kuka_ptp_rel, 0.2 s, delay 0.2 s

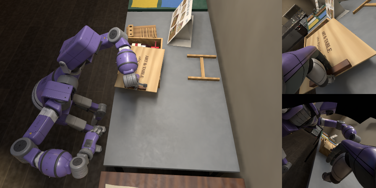R joints 106 109 -66 101 162 -93 -86, 304 -374 181, 4 47 -88, 8 88 47, 30, tips 15 24 124, 21 69 126, 4 69 125, -13 69 122. L joints 153 1 -110 84 113 -111 161, 477 6 127, -5 -2 -100, -2 -100 2, 13, tips 17 -33 123, 20 -61 125, 4 -62 124, -12 -64 123. Torso joints 296. Base. Camera 627 -769 1202, -9 56 -83, 99 9 -4

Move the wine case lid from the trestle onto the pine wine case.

R: PTP_REL {A1 -0.07, A2 0.01, A3 -0.23, A4 0.03, A5 -0.05, A6 0.09, A7 -0.21}
R: GRIP(30.3)
L: PTP_REL {A1 0.29, A2 -0.87, A3 -1.13, A4 -1.53, A5 1.27, A6 0.36, A7 0.23}
L: GRIP(0.0)
SET_torso({t1 1.3})
